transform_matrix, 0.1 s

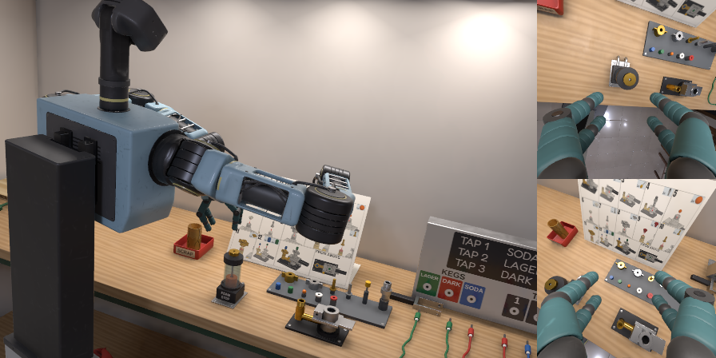R 522 -273 1135, 48 42 -77, 66 -76 0, 72, tips 19 -44 131, 19 44 131, -19 44 131, -19 -44 131. L 369 -76 1104, 19 -17 -97, 38 -89 24, 60, tips 19 38 131, 19 -38 131, -19 -37 131, -19 37 131. Base. Camera -719 -968 1730, 78 54 -33, 60 -79 11
right matrix: 0.581 0.655 0.483 0.522 0.501 -0.755 0.423 -0.273 0.642 -0.003 -0.767 1.135; gripper: 0.072; thumb: 0.019 -0.044 0.131; index: 0.019 0.044 0.131; middle: -0.019 0.044 0.131; ring: -0.019 -0.044 0.131
left matrix: 0.905 0.380 0.191 0.369 0.413 -0.894 -0.175 -0.076 0.104 0.237 -0.966 1.104; gripper: 0.060; thumb: 0.019 0.038 0.131; index: 0.019 -0.038 0.131; middle: -0.019 -0.037 0.131; ring: -0.019 0.037 0.131
base: 0.000 0.000 0.000

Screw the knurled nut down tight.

right matrix: 0.581 0.654 0.484 0.522 0.500 -0.756 0.422 -0.274 0.642 -0.003 -0.767 1.135; ring: -0.019 -0.045 0.131
left matrix: 0.906 0.321 0.275 0.355 0.392 -0.881 -0.264 -0.063 0.157 0.347 -0.925 1.124; middle: -0.019 -0.038 0.131; ring: -0.019 0.038 0.131
